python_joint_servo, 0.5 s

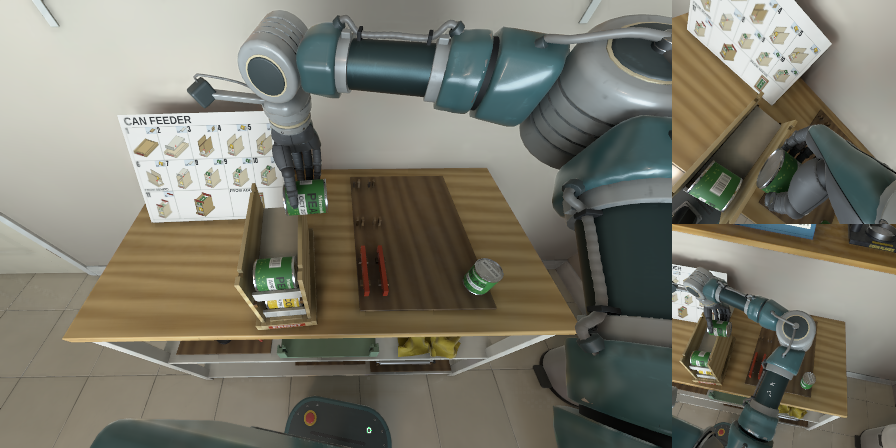R joints 108 7 -93 91 98 -86 68, 445 140 1112, -42 -15 -89, 86 24 -45, 57, tips 15 10 124, 21 82 126, 4 82 125, -12 81 121, -27 77 109. Torso joints 730. Base. Head 9 52. Camera 129 11 1444, 61 10 -79, 16 -99 0
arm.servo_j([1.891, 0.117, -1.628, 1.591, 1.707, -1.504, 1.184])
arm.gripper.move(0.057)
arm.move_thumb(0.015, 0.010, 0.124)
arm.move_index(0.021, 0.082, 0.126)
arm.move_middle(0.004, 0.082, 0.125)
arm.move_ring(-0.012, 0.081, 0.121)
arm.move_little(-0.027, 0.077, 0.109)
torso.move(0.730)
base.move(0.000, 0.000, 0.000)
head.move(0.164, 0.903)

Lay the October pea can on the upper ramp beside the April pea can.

arm.servo_j([1.862, -0.049, -1.609, 1.502, 1.722, -1.495, 1.296])
arm.gripper.move(0.042)
arm.move_thumb(0.017, 0.049, 0.115)
arm.move_index(0.021, 0.058, 0.121)
arm.move_middle(0.004, 0.069, 0.123)
arm.move_ring(-0.012, 0.075, 0.120)
torso.move(0.731)
